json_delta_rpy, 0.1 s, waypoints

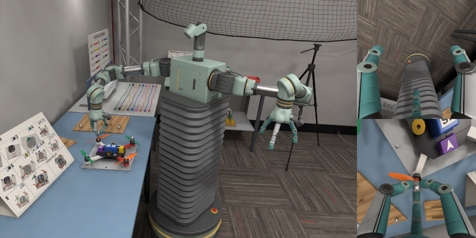R 498 -313 97, 0 0 -100, 95 -31 0, 15, tips 0 -16 146, 14 8 146, -13 7 147. L 204 579 304, 0 0 -100, 99 15 0, 142, tips 0 82 147, 71 -41 147, -71 -41 147. Base. Camera 1245 872 810, -71 -57 -41, -65 76 6

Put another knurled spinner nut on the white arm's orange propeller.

{"right": {"position": {"x": -0.5, "y": -3.0, "z": -4.0}, "rotation": {"roll": 0.0, "pitch": 0.6, "yaw": -0.2}, "grip": 0.00, "thumb": {"thumb_x": 0.0, "thumb_y": 5.2, "thumb_z": -2.2}, "index": {"index_x": -6.3, "index_y": -3.2, "index_z": -3.1}, "middle": {"middle_x": 7.9, "middle_y": -4.8, "middle_z": -3.9}}, "left": {"position": {"x": 0.3, "y": -0.5, "z": 0.1}, "rotation": {"roll": 0.0, "pitch": -0.1, "yaw": -0.4}}}
